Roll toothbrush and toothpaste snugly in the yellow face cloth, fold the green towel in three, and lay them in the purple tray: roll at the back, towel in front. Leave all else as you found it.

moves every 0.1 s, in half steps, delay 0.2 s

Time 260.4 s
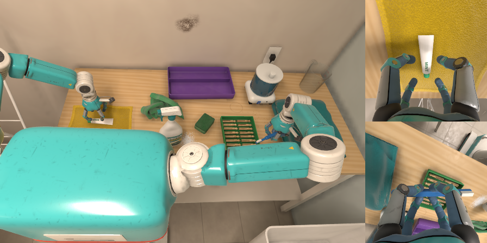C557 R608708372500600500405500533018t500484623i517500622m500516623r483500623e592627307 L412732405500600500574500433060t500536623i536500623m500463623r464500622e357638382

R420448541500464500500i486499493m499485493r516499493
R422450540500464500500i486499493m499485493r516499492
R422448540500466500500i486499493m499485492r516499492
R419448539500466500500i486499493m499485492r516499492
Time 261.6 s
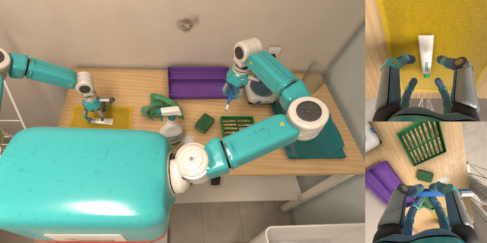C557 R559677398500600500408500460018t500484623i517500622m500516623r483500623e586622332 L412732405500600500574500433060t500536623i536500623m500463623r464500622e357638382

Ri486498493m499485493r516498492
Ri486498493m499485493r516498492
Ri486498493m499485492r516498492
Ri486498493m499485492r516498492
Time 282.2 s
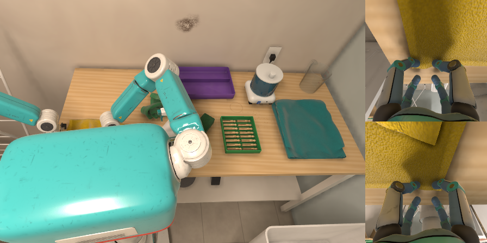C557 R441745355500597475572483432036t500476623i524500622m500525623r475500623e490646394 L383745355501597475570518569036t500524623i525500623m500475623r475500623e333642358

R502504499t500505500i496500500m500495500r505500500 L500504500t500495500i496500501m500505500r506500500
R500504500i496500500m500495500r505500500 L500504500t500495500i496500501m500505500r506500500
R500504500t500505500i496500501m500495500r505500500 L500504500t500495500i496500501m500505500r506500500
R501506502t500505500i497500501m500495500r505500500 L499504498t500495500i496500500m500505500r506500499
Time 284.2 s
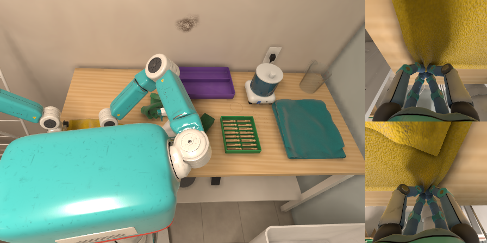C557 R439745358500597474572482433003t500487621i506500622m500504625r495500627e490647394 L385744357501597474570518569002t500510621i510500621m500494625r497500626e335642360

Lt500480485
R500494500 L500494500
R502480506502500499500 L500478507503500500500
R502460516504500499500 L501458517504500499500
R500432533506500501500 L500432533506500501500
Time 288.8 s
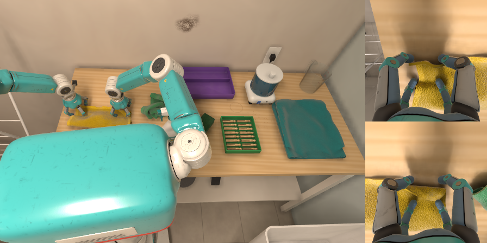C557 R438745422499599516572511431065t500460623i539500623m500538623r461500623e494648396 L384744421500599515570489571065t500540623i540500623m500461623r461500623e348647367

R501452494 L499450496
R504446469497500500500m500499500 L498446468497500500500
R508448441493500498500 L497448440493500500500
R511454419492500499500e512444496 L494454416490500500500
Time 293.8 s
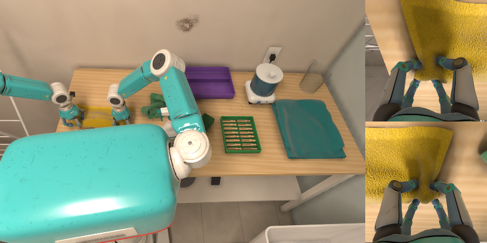C557 R442746403499600500571500430037t500471623i520500623m500521623r475500624e495643396 L384745402501600501569499572041t500535623i521500624m500480624r480500623e343644365

Ri493500499m500493499r502500499 Li493500499m500507499r506500499
Ri492500499m500492499r502500499 Li492500499m500507499r507500499
R502502499t500501500i492500499m500497499 Li492500499m500507499
Ri495500498m500495498r504500499 Li492500498m500508498r507500499
Rt500511497i482500490m500482491r518500493 Li495500498m500504498r508500499
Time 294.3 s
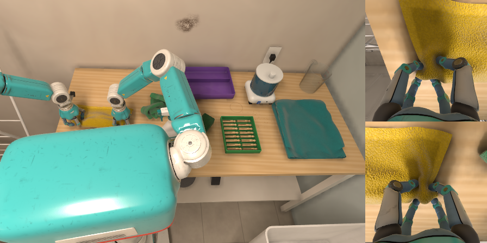C557 R442746403500600500571500430034t500470623i516500625m500518625r476500624e495643396 L384745402501600501569499572036t500534623i515500625m500485625r485500624e343644365

Rt500520492i472500481m500471483r529500485
Rt500524489i467500475m500466476r533500479 Lt500495499i487500494m500512494r511500494
Rm500468477r530500480 Lt500486496i475500485m500524486r522500485
Rr529500481 Lt500478492i466500475m500533476r531500476
Lt500478492i466500474m500533475r531500476
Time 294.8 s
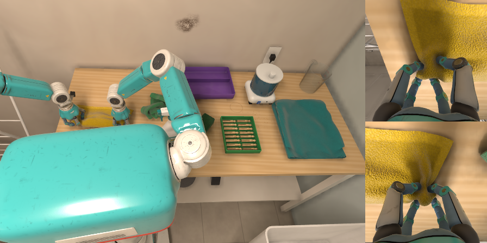C557 R442746402499600500571500430021t500479621i511500623m500514623r483500622e494643395 L385745402501600501569499572035t500535623i514500625m500486624r488500625e343644365

Li466500474m500534475r531500476
Lt500485494i466500474r532500476
L495502496m500534475
R505498496 L494500495i465500474
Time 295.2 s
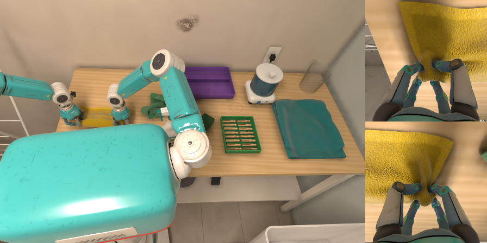C557 R441746403499600500571500430020t500480621i511500623m500514623r483500622e494643395 L385745402501600501570499572022t500524620i511500624m500489624r490500623e344644365

R505490496496500498500 L495492494496500501500t500485493m500535474r532500475
R504478495492500499500 L497478492491500502500i465500473
R501460492484500499500 L500458490484500502500i464500472r533500474
R500444487479500499500 L501444489478498501500m500536473
R500438487473498498500 L501440489473498501500
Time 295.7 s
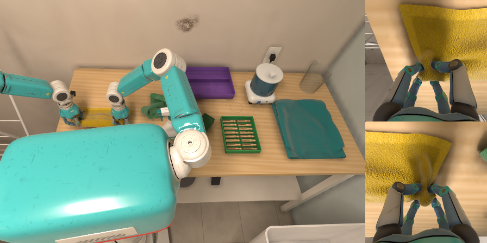C557 R441744402500600497571498430020t500480621i511500623m500514623r484500622e495642396 L385743401501600497570501572020t500523620i511500624m500489624r490500624e343643365

R501440489469498499500 L502442486469498499500t500486493r534500473
R503446490464498500500 L503444488464498500500
R503450490463498501500 L503450488462498499500
R503460488462498499500i470500478m500469478 L502460483462498499500i463500472
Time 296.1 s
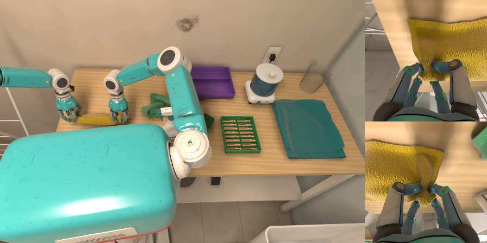C557 R441731399501597475572482433019t500481620i510500622m500514623r484500622e500641397 L385730398501597475569517570020t500522620i510500625m500489625r491500624e344640365

R502472483462498499500 L501472479462498499500t500486494m500537472
R501484479464498500500 L503484478464500500500
R503492478467500500500t500514493 L503492478469500499500i463500471m500537471e524524512
R504496482474500499500 L503494480474500499500r535500472e520516507
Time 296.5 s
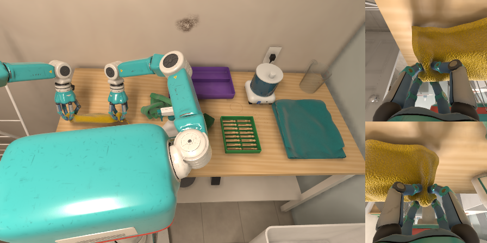C557 R442723396501586449573464441019t500482620i510500622m500514623r484500622e502646397 L386723394502586449568536564019t500521620i510500625m500489625r490500625e348642367

R503496488484500499500m500468477 L502496486483500501500
hold
Lt500486493m500538470
R500498497
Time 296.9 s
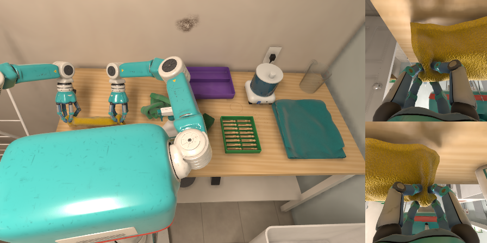C557 R442723392502577436572455448018t500482620i510500622m500514623r484500622e501652397 L387722390502577436569545557018t500521620i510500625m500489625r491500625e352646369

hold
hold
Li462500470
hold
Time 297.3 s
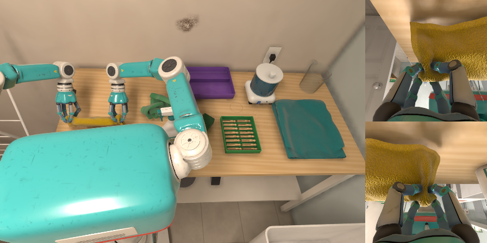C557 R442723392502577436572455448018t500482620i510500622m500514623r484500622e501652397 L387722390502577436569545557018t500521620i510500625m500489626r491500625e353647369

hold
hold
Lr536500471
hold
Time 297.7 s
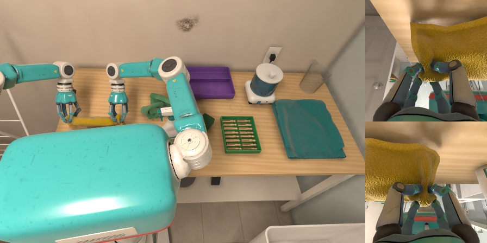C557 R442723392502577436572455448018t500482620i510500622m500514623r484500622e501652397 L387722390502577436569545557018t500521620i510500625m500489626r491500625e353647369

hold
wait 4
R503506500497500500500 L500506500497500500500
R502516506 L500518507
R503530520 L500532520
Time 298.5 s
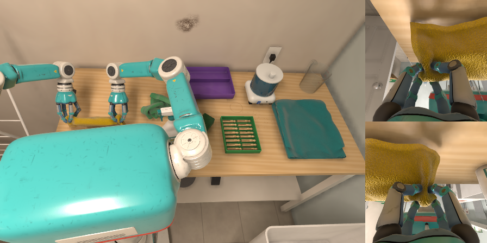C557 R442723392502577436572455448018t500482620i510500622m500514623r484500622e501652397 L387722390502577436569545557018t500521620i510500625m500489626r491500625e353647369

R502540536503500500500 L501538534503500500500
R501540547510500500500 L501540547510500500500
R501536554518500501500 L500536556518500501500
R501530557526500501500 L501530557527500502500
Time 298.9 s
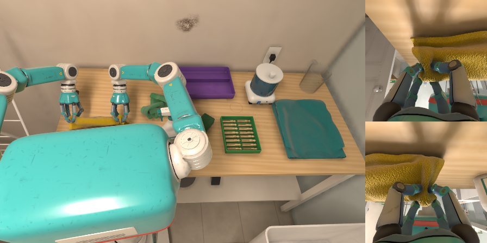C557 R442730398502577437572455447018t500482620i510500622m500514623r484500622e497658396 L387730396503577436569545557018t500521620i510500625m500489626r491500625e358654371

R503526556531500501500 L501526554534500502500
R502520552537500502500i469500477 L500522553537500502500
R501516547538500501500r529500481 L499516548537500502500
R500512546537500502500t500515492 L500512546537500502500t500485493i461500470
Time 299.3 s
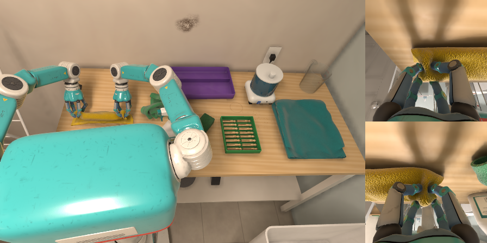C557 R443737410502587450572465441019t500482620i510500622m500514623r484500622e493661394 L387736407502587451568535564018t500521620i510500626m500489626r491500625e364659372

R500510543537500502500e504474505 L498510544538500501500
R500508543536500500500e501474502 L499508541538500501500i460500470m500539470
R500506543536500500500e498476501 L499506541536500500500t500485492i458500470r537500471
R500506540534500502500t500515492 L499506538533500500500m500540470
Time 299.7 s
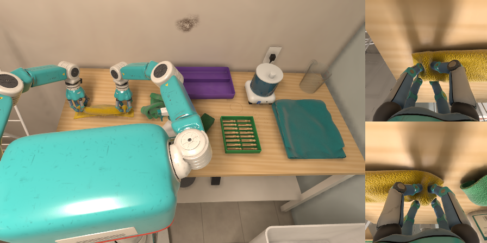C557 R443741422501598479573485433018t500482620i510500623m500513623r485500622e494656395 L387741420500598480568515572018t500521621i510500626m500489626r491500625e362656372

R501504537531500501500i468500475m500467476 L500506536530500500500i457500469m500541470r537500470
R499504526523500500500 L499504526523500500500t500484492i456500468m500543470
R499502516516500501500 L498502517514500502500r539500470
R500500507 Li455500467m500544469r540500470
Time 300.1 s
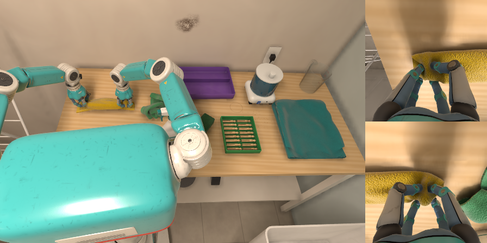C557 R442743431500600502573501431018t500482621i510500624m500513623r485500622e494652395 L387742429500600502568498573017t500520620i509500628m500490627r490500626e359653371

L498502501503500500500m500545468r542500470
Rt500515491 Li454500466m500546468r543500470
Lt500484492m500546467
Rt500515492i468500476m500468477 Lt500485492i455500467m500546467r543500469
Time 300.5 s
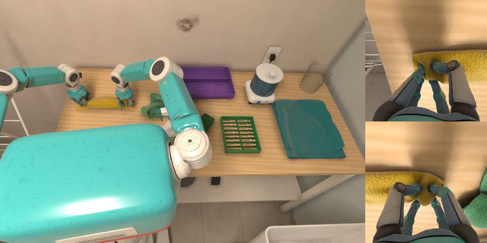C557 R442743433500600507573505432018t500482621i510500624m500513623r485500622e493651395 L387742431500600507568495573016t500519621i509500629m500490629r491500628e359652371

R503498500t500506496i482500486m500480487r516500490 L497500500t500493496i469500481m500531481r528500482
R503496500t500488502i511500499m500508499r491500500 L496500498t500511501i494500493m500506493r501500494
Rt500475503i532500500m500529500r473500502 Lt500523502i521500496m500479496r473500496
Rt500475502i535500499m500532499r471500501 L498500497t500524502i537500493m500464493r463500494
R500496497t500482501i529500499m500527499r475500500 Lt500520500i541500491m500460491r461500493
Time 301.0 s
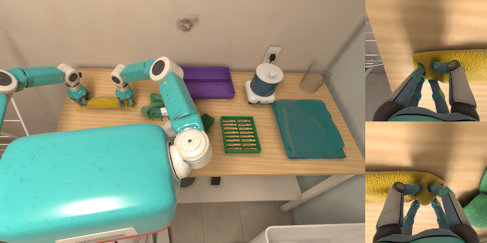C557 R443743433500600506573505432023t500479621i513500623m500515623r483500622e494651395 L386742431500600507568495573020t500522621i510500629m500489629r490500628e358652371

R500494497t500494500i512500499m500512499r484500499 L500494497t500513500i524500497m500476496r479500497
R502494499i503500500m500503500r494500500 L500494497t500508500i508500500m500492500r493500500
R502494499i497500500m500497500r502500500 L499494498t500502500i499500502m500501502r501500502
R503494498t500508499i487500499m500487499r515500499 L496494498t500496500r503500501
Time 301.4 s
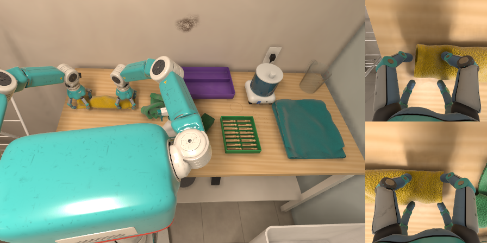C557 R443743433500600507573505432077t500454623i545500623m500545623r456500623e494650396 L386743431500600507568495573076t500547623i543500622m500457622r456500622e358652371

R504494499t500515497i478500496m500477496r525500496 L496492498t500494500
R506494498t500517497i477500495m500477495r525500495 L496492498
R506492498t500495500i508500501m500508501r492500501 L495494496
R506492498t500487502i518500503m500518503r482500503 L493494498
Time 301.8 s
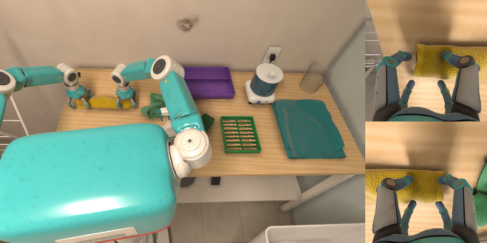C557 R443742433500600507573505432060t500462622i535500622m500535622r465500622e495650396 L385742431500600507568495573079t500548623i545500623m500455623r454500623e357651371

R504494499 L493494498
R504494499 L493494498
R506494498t500499500r497500500 L493494498
R506492498 L494492499
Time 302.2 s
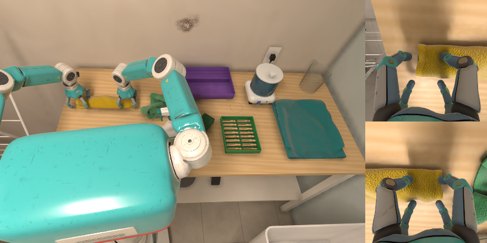C557 R444742433500600507573505432072t500457623i541500623m500541623r458500623e496648396 L384741431500600507568495573077t500545623i545500623m500455623r455500623e356651370

R506492498 L496490498
R506488498 L495488496
R506482498 L495482496
R506470498 L493470498
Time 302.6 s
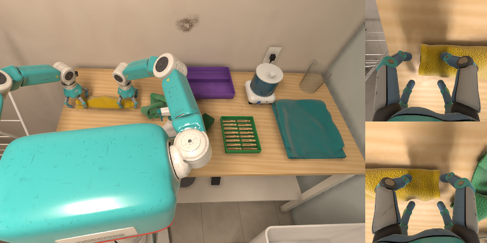C557 R446741433500600507573505432076t500455623i545500623m500544623r456500623e497647396 L383740431500600507568495573077t500545623i545500623m500455623r455500623e355650370

R505460496 L495458496
R506446495 L495446494
R507438492 L495438494
R505446494 L495446494
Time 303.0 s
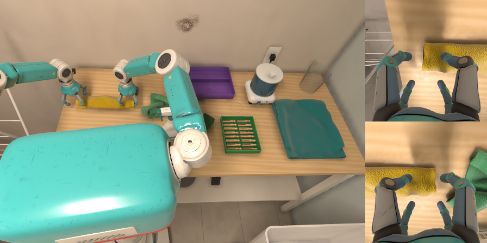C557 R447736433500600507573505432076t500456623i545500623m500545623r456500623e499643397 L381736430500600507568495573077t500545623i545500623m500455623r455500623e353646369

R504462495 L496462495
R503480498 L499482498
L500492500
Le506494501
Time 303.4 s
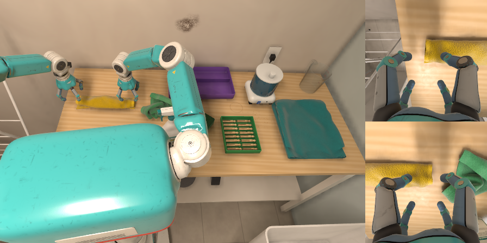C557 R448725432500600507573505432076t500456623i545500623m500545623r456500623e502635396 L380724429500600507568495573077t500545623i545500623m500455623r455500623e350639368

hold
L500496497
Rt500504500i496500500m500496500r504500500
R512496496500498500500t500505500i495500500m500495500r505500500
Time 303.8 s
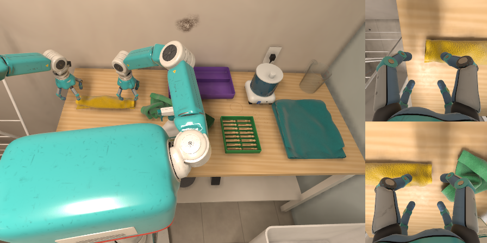C557 R448724432500600507573505432076t500456623i545500623m500545623r456500623e502635396 L380723430500600507568495573077t500545623i545500623m500455623r455500623e351637368

R527492492497494500500t500505500i495500500m500495500r505500500
R550486489497490500500t500505500i495500500m500495500r505500500
R572484485496486498500t500505500i495500500m500495500r505500500
R591482481494482499500t500502500i498500500m500498500r502500500
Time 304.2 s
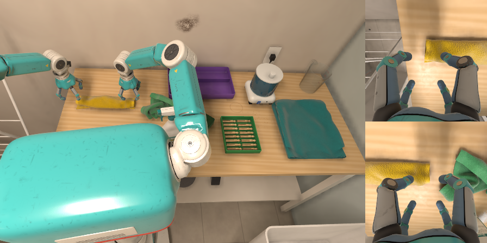C557 R451724432500600506574504433067t500460623i541500623m500541623r459500623e505634397 L380723429500600507568495573077t500545623i545500623m500455623r455500623e351637368

R603480479493478500500t500506499i490500498m500491498r510500498
R604486478494478499500t500502500i497500500m500498500r502500500e589476485
R603494477496478498500t500509498i488500497m500488497r512500497e581480481
R599502475497478500500t500499501i502500501m500502501r498500501
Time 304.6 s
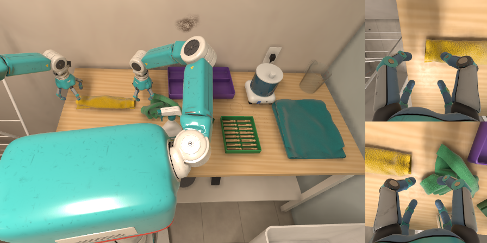C557 R469720428499600502582502443058t500465623i536500623m500536623r465500623e522628396 L380723429500600507568495573077t500545623i545500623m500455623r455500623e351637368

R599510472499478498500t500497501m500503501
R599514472499480498500
R596514474500480500500t500498500
R586514477500480500500
